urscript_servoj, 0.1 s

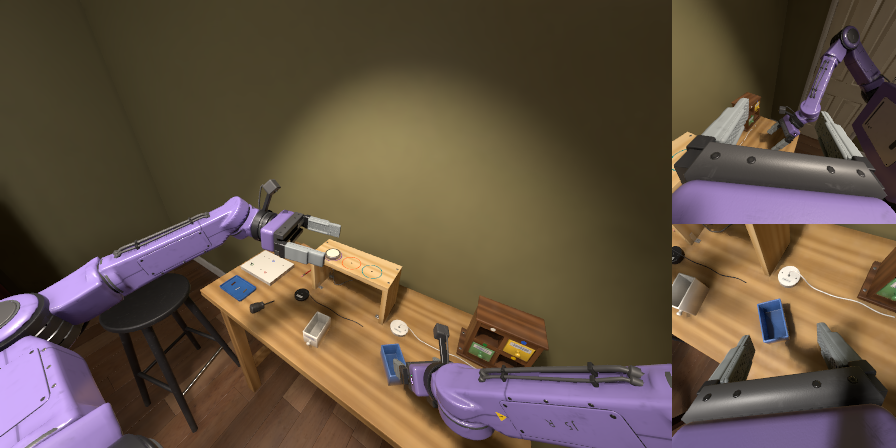R joints 131 9 39 120 37 37 101, 493 5 955, 57 30 -76, 48 -88 1, 88. L joints 161 85 32 110 14 -69 126, 456 227 1267, 17 -98 -12, -98 -17 0, 94. Torso joints 778. Base. Camera 131 42 1521, 78 40 -49, 45 -89 0
servoj([2.2790, 0.1512, 0.6879, 2.0909, 0.6422, 0.6392, 1.7681]) # right
rq_move(17) # right
servoj([2.8139, 1.4759, 0.5583, 1.9225, 0.2451, -1.2080, 2.1932]) # left
rq_move(0) # left
set_torso([0.778])
set_base([0.000, 0.000, 0.0000])

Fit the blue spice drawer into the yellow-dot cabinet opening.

servoj([2.1682, 0.0959, 0.7015, 2.0091, 0.5924, 0.6264, 1.7659]) # right
servoj([2.8120, 1.4722, 0.5583, 1.9216, 0.2481, -1.2063, 2.1901]) # left
set_base([0.000, 0.000, -0.0003])
